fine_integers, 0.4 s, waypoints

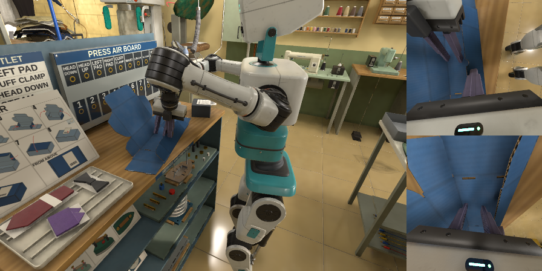R 500 -39 19, 12 47 -88, -97 24 -1, 41. L 427 24 54, 13 -29 -95, -99 -1 -13, 0. Base. Camera 142 832 525, 14 -86 -49, -98 -18 3
50037,-3857,1907,-16755,21287,4208,4059,42712,2388,5360,21033,-21307,4490,0,0,0,0

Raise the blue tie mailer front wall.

49822,-4090,916,-16830,21378,4226,4114,41147,2611,6360,21142,-21340,4567,0,-2,-4,-3
